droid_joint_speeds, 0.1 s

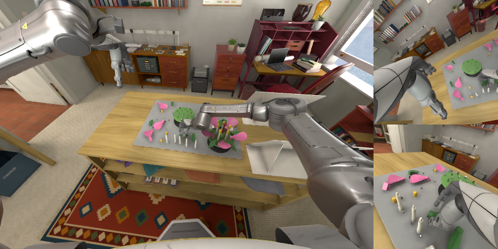R joints 69 37 -87 79 -126 29 -111, 657 5 55, -9 35 -93, 97 24 0, 20, tips 14 25 134, 16 76 135, 7 47 80, -11 43 71. L joints 78 65 -45 129 73 -99 76, 587 193 483, 0 0 -100, -100 0 0, 104, tips 9 10 133, 25 -112 135, 6 -113 135, -11 -113 131. Torso joints 837. Base. Head -3 47. Camera 137 -3 695, 68 -4 -73, -5 -100 0

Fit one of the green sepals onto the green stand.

[0.00, 0.00, -0.01, -0.01, 0.01, -0.02, -0.01, 0.81, 0.000, 0.000, 0.000, 0.000, 0.000, 0.000, 0.000, 0.000, 0.000, 0.000, 0.000, 0.000, 0.00, 0.00, 0.00, 0.00, 0.00, 0.00, 0.00, 0.00, 0.000, 0.000, 0.000, 0.000, 0.000, 0.000, 0.000, 0.000, 0.000, 0.000, 0.000, 0.000, 0.000, 0.000, 0.000, 0.00, 0.00, 0.00]
